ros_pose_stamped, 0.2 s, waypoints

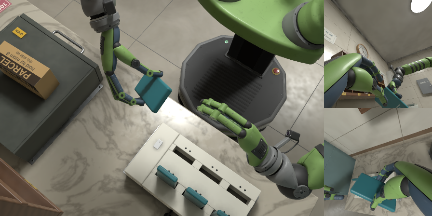R 669 -58 373, -27 80 -53, 88 -1 -47, 63, tips 13 23 147, 24 101 144, 6 101 144. L 669 89 394, -2 -98 -18, -22 18 -96, 37, tips 15 -15 146, 23 -68 144, 6 -67 144. Camera 928 158 1024, -30 -22 -93, -60 80 1
right_pose: {position: {x: 0.6690, y: -0.0583, z: 0.3730}, orientation: {x: -0.694, y: -0.531, z: -0.155, w: 0.461}}
right_gripper: {position: 0.0633}
right_thumb: {thumb_x: 0.0129, thumb_y: 0.0231, thumb_z: 0.1473}
right_index: {index_x: 0.0237, index_y: 0.1015, index_z: 0.1437}
right_middle: {middle_x: 0.0063, middle_y: 0.1014, middle_z: 0.1437}
left_pose: {position: {x: 0.6689, y: 0.0893, z: 0.3939}, orientation: {x: 0.078, y: -0.764, z: 0.636, w: 0.078}}
left_gripper: {position: 0.0373}
left_thumb: {thumb_x: 0.0152, thumb_y: -0.0149, thumb_z: 0.1465}
left_index: {index_x: 0.0234, index_y: -0.0675, index_z: 0.1435}
left_middle: {middle_x: 0.0060, middle_y: -0.0670, middle_z: 0.1439}

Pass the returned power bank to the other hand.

right_pose: {position: {x: 0.6809, y: -0.0503, z: 0.3705}, orientation: {x: -0.758, y: -0.449, z: -0.150, w: 0.448}}
right_gripper: {position: 0.0484}
right_thumb: {thumb_x: 0.0143, thumb_y: 0.0361, thumb_z: 0.1473}
right_index: {index_x: 0.0234, index_y: 0.0941, index_z: 0.1444}
right_middle: {middle_x: 0.0062, middle_y: 0.0941, middle_z: 0.1436}
left_pose: {position: {x: 0.6678, y: 0.0907, z: 0.3834}, orientation: {x: 0.051, y: -0.773, z: 0.631, w: -0.032}}
left_thumb: {thumb_x: 0.0152, thumb_y: -0.0145, thumb_z: 0.1463}
left_index: {index_x: 0.0236, index_y: -0.0677, index_z: 0.1437}
left_middle: {middle_x: 0.0060, middle_y: -0.0672, middle_z: 0.1440}
